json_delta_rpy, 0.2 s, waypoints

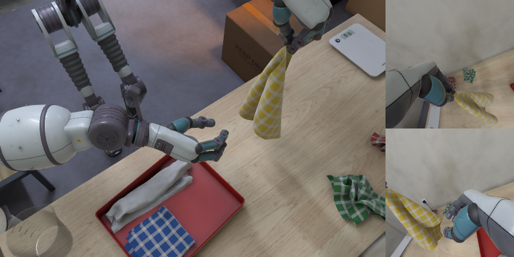R 767 46 1079, -1 92 -40, 100 1 0, 24, tips 21 36 153, 30 80 155, 6 80 154. L 783 218 1289, -7 18 -98, -92 -40 -1, 0, tips 20 -51 153, 32 -64 155, 6 -58 154. Base. Camera 1067 -233 1790, -41 29 -87, 58 81 0

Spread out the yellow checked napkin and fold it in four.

{"right": {"position": {"x": -0.1, "y": -0.1, "z": 0.1}, "grip": 0.21, "thumb": {"thumb_x": 0.0, "thumb_y": 0.1, "thumb_z": 0.0}, "index": {"index_x": 0.0, "index_y": -0.1, "index_z": 0.0}, "middle": {"middle_x": 0.1, "middle_y": 0.2, "middle_z": 0.8}}, "left": {"position": {"x": 2.2, "y": -3.1, "z": 0.7}, "rotation": {"roll": -6.1, "pitch": -2.0, "yaw": 6.1}, "thumb": {"thumb_x": 6.1, "thumb_y": -34.6, "thumb_z": -16.2}, "index": {"index_x": -4.0, "index_y": 25.6, "index_z": -11.7}, "middle": {"middle_x": 1.2, "middle_y": 8.8, "middle_z": -5.1}}, "base": {"forward": 0.0, "left": -0.1, "turn_left": 0.0}}
